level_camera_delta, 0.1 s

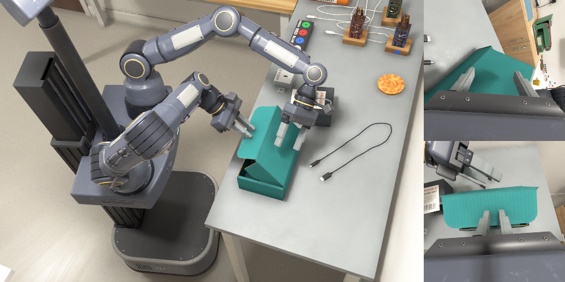R -50 1162 776, 62 74 -25, -37 0 -93, 18. L 66 1197 740, -42 61 -67, -65 -72 -24, 80. Base. Camera 2178, -12 83 54, 99 14 0

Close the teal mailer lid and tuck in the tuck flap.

R500502499500500499500 L487511501500505505500 B500500500
